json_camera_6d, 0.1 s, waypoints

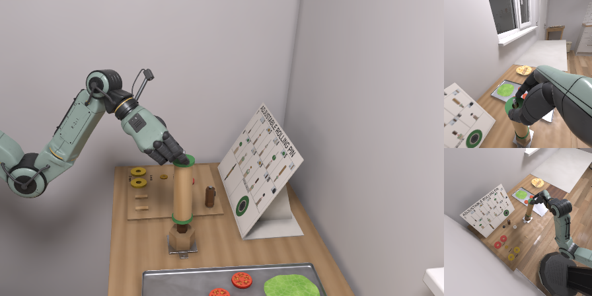R -104 18 1143, 59 59 56, 33 45 -83, 20, tips 19 28 149, 20 81 150, 8 53 79, -13 50 70. Camera 1643, 6 -89 -46
{"arm": {"position": [-0.104, 0.018, 1.143], "rotation": [0.739, -0.670, -0.068, 0.335, 0.453, -0.826], "gripper": 0.020, "thumb": [0.019, 0.028, 0.149], "index": [0.020, 0.081, 0.150], "middle": [0.008, 0.053, 0.079], "ring": [-0.013, 0.050, 0.070]}}

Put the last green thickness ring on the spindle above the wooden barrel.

{"arm": {"position": [-0.104, 0.019, 1.144], "rotation": [0.740, -0.670, -0.068, 0.334, 0.453, -0.826], "gripper": 0.026, "thumb": [0.019, 0.023, 0.149], "index": [0.019, 0.089, 0.150], "middle": [0.008, 0.053, 0.085], "ring": [-0.013, 0.049, 0.078]}}
